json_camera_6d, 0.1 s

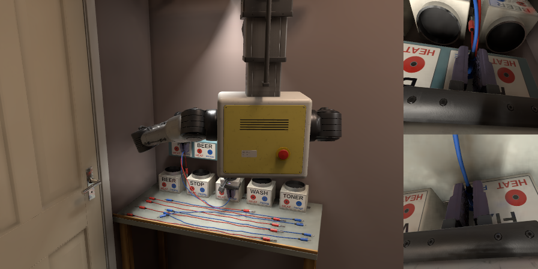R 154 311 1867, 8 90 43, -94 -8 34, 10. L -91 80 1932, 5 93 37, -94 -8 34, 11. Base. Camera 838, -1 -97 -26
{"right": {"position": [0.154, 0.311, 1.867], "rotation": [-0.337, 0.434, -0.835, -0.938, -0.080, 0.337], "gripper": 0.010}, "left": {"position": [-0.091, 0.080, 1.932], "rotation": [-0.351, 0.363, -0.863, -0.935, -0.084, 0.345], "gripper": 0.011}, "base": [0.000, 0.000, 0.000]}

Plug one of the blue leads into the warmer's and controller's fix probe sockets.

{"right": {"position": [0.159, 0.306, 1.874], "rotation": [-0.341, 0.446, -0.828, -0.936, -0.077, 0.344], "gripper": 0.000}, "left": {"position": [-0.083, 0.071, 1.945], "rotation": [-0.349, 0.392, -0.851, -0.935, -0.081, 0.346], "gripper": 0.000}, "base": [0.000, 0.000, 0.000]}
